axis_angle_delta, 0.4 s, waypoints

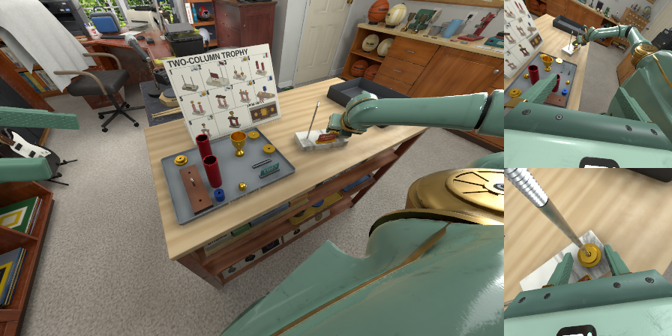R 420 -629 52, 42 -50 -76, -77 -64 0, 58. L 430 57 327, -17 -92 -37, -98 12 16, 110. Camera 172 -46 454, 53 -38 -76, -58 -82 0

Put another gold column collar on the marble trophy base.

right position: -0.5 6.4 5.8; rotation: 0.12 0.13 0.98 2.3; gripper: 6.1
left position: -0.1 0.1 0.0; rotation: -0.31 -0.91 -0.29 0.1
